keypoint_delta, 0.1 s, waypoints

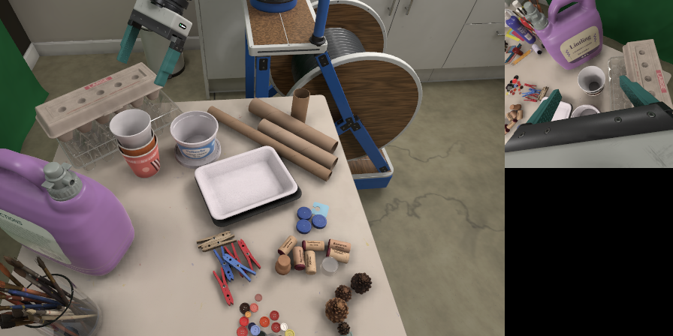R -217 404 582, -45 72 -53, -76 0 65, 108. Camera 666, 1 78 63, 100 -1 0

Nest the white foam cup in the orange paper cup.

R508490508498501501499500502
